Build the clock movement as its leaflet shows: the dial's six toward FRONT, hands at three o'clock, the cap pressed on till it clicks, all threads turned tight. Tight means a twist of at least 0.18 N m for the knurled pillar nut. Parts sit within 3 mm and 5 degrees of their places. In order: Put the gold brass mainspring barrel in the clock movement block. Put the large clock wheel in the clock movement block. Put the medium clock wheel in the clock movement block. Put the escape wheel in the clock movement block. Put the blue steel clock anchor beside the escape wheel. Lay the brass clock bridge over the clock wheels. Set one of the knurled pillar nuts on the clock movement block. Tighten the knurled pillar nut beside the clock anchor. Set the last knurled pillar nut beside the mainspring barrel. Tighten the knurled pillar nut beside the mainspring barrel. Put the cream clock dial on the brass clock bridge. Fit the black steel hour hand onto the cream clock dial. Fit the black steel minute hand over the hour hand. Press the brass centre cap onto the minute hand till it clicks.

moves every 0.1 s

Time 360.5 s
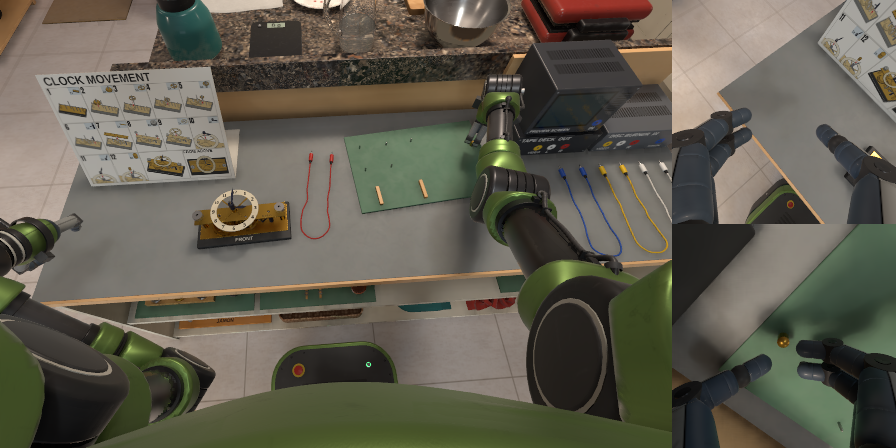C563 R602685418500600500450500414023t500480629i512520631m488519630e570615320 L356642313459584536566500575067t500543645i512459647m488459647e427649248

R500507499
R500511499
R500513499
R500512499
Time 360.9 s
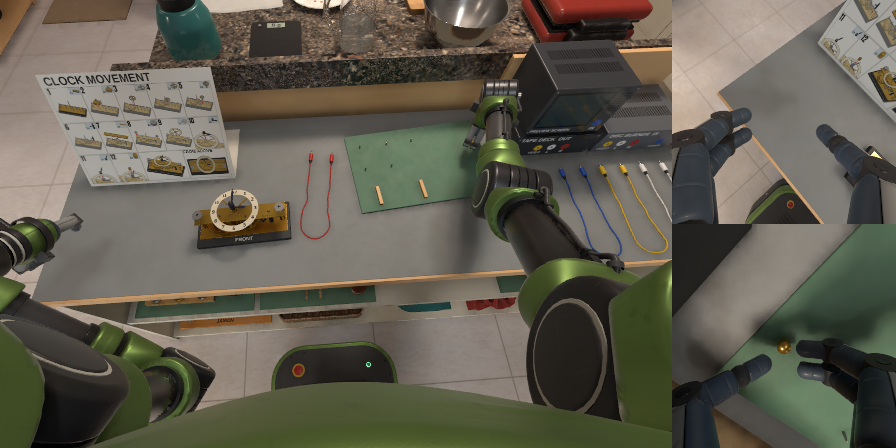C563 R602689418500600500450500414023t500480629i512520631m488519630e570613321 L356642313459584536566500575067t500543645i512459647m488459647e427649248

R500509498
hold
R500501499
hold
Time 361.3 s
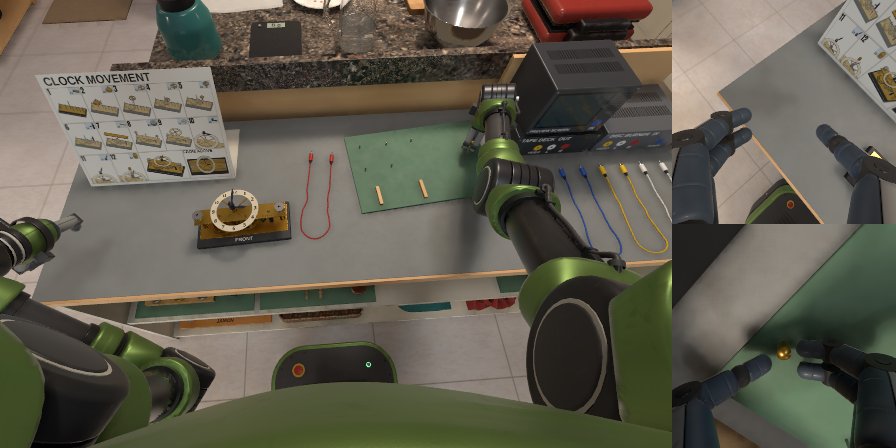C563 R602691418500600500450500414023t500480629i512520631m488519630e570612322 L356642313459584536566500575067t500543645i512459647m488459647e427649248

hold
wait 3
R499498498
hold
hold
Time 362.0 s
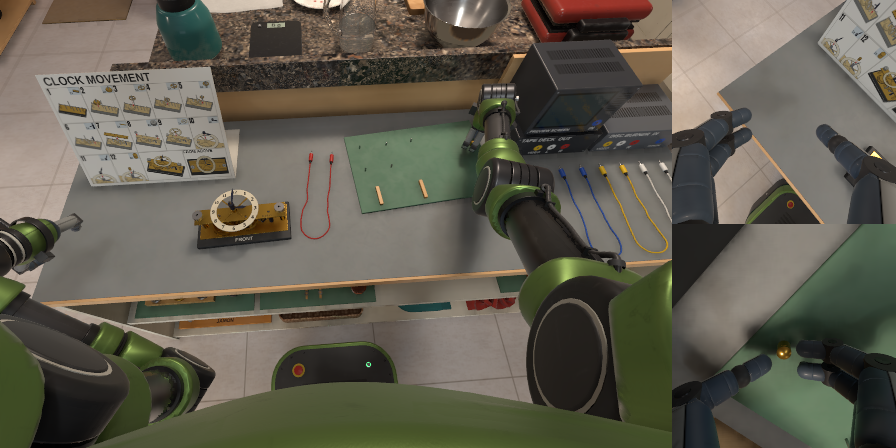C563 R602691418500600500450500414023t500480629i512520631m488519630e570612322 L356642313459584536566500575067t500543645i512459647m488459647e427649248

hold
Rt500504500i500495499m500496500
Rm500495500
Rt500505500i500495499
Rt500505500i500495500m500495500
